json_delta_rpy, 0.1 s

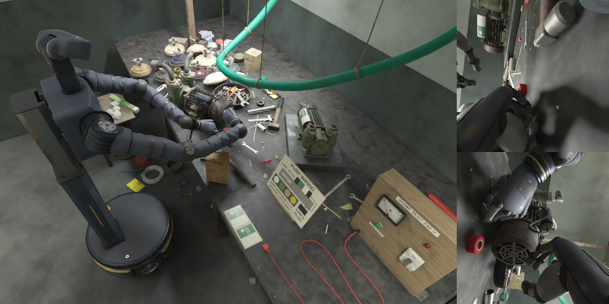R 737 -103 894, 74 50 -46, -43 87 24, 26, tips 15 26 125, 24 67 125, 6 67 126, -10 41 66, -21 39 59. L 633 -21 761, 41 43 -80, -78 62 -6, 3, tips 17 -34 106, 18 -61 108, 6 -44 74, -10 -40 66, -21 -39 59. Base. Camera 33 -1117 1932, 37 57 -73, 83 -55 0

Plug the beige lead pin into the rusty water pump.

{"left": {"position": {"x": -0.2, "y": 0.9, "z": 0.6}, "rotation": {"roll": -0.2, "pitch": 0.1, "yaw": 0.1}, "grip": 0.04}}
